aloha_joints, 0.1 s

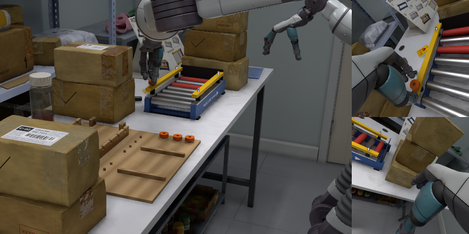R joints -19 22 52 138 44 -81 5, 305 -563 167, 0 0 -100, 94 -34 0, 119, tips 21 -14 152, 30 130 154, 6 130 155. L joints 95 20 -98 88 60 -44 30, 726 -157 128, 0 1 -100, -64 77 0, 36, tips 21 -30 153, 34 -86 155, 9 -87 154. Torso joints 514. Base. Camera 146 1513 617, 26 -90 -34, -96 -29 3
[1.654, 0.343, -1.704, 1.541, 1.039, -0.771, 0.520, 0.31, 0.021, -0.030, 0.153, 0.034, -0.086, 0.155, 0.009, -0.087, 0.154, -0.326, 0.390, 0.914, 2.403, 0.774, -1.409, 0.094, 1.00, 0.021, -0.014, 0.152, 0.030, 0.130, 0.154, 0.006, 0.130, 0.155, 0.514, 0.000, 0.000, 0.000]

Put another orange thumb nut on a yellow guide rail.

[1.663, 0.424, -1.694, 1.648, 1.016, -0.799, 0.553, 0.31, 0.021, -0.030, 0.153, 0.033, -0.087, 0.154, 0.009, -0.087, 0.154, -0.326, 0.390, 0.914, 2.406, 0.772, -1.411, 0.096, 1.00, 0.021, -0.014, 0.152, 0.030, 0.130, 0.154, 0.006, 0.130, 0.155, 0.514, 0.000, 0.000, 0.000]
